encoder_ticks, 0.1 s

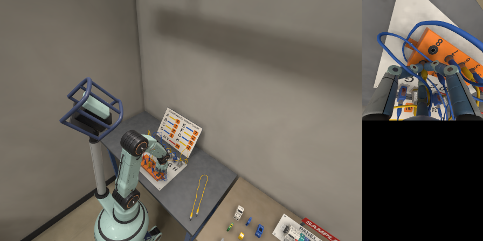R joints -4 2 140 19 26 -104, 299 60 53, 8 15 -98, -2 99 15, 6, tips 0 -7 142, 10 5 142, -12 6 144. Torso joints 262. Base. Camera -209 -497 1191, 60 48 -64, 67 -74 7
2001,2069,3640,2260,2339,870,6,0,-7,142,10,5,142,-12,6,144,262,0,0,2048

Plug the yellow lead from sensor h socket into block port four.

1997,2081,3641,2261,2328,872,29,0,17,125,-22,-12,114,24,-13,113,262,0,0,2048
